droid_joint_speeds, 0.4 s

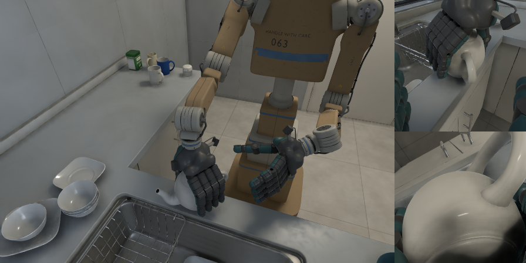R joints 63 12 33 -161 82 122, 751 -199 52, 18 9 -98, 43 89 16, 141, tips 0 -87 183, 43 79 184, 14 80 184, -14 80 184, -43 79 184. L joints 24 -2 83 58 -60 31, 655 -42 119, 50 -81 -30, -85 -53 1, 156, tips 0 97 180, 43 -93 183, 14 -93 183, -14 -93 183, -43 -93 183. Torso joints 564. Camera 1226 23 738, -71 -30 -63, -37 93 -4

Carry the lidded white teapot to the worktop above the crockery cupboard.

[-0.02, 0.02, 0.22, 0.01, 0.19, 0.04, 0.19, 0.000, 0.000, 0.000, 0.000, 0.000, 0.000, 0.000, -0.003, 0.000, 0.000, -0.003, 0.000, 0.000, 0.000, 0.000, -0.01, 0.00, 0.01, -0.01, 0.00, 0.00, 0.00, 0.000, 0.000, 0.000, 0.000, 0.000, 0.000, 0.000, 0.000, 0.000, 0.000, 0.000, 0.000, 0.000, 0.000, 0.000, 0.000]
